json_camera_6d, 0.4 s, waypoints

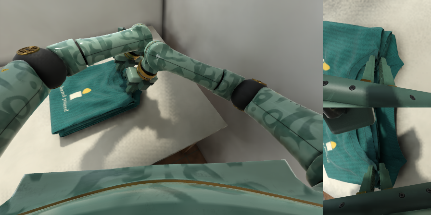R -129 -73 536, -57 40 71, 74 -12 66, 12. L -194 -185 596, -59 26 77, 76 -14 63, 12. Base. Camera 1310, 0 -47 -89
{"right": {"position": [-0.129, -0.073, 0.536], "rotation": [-0.350, -0.908, 0.231, 0.741, -0.117, 0.661], "gripper": 0.012}, "left": {"position": [-0.194, -0.185, 0.596], "rotation": [-0.270, -0.956, 0.112, 0.762, -0.141, 0.633], "gripper": 0.012}, "base": [0.000, 0.000, 0.000]}

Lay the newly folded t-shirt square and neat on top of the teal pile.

{"right": {"position": [-0.132, -0.073, 0.534], "rotation": [-0.350, -0.908, 0.232, 0.741, -0.117, 0.661], "gripper": 0.008}, "left": {"position": [-0.197, -0.184, 0.594], "rotation": [-0.271, -0.956, 0.111, 0.760, -0.142, 0.634], "gripper": 0.008}, "base": [0.000, 0.000, 0.000]}
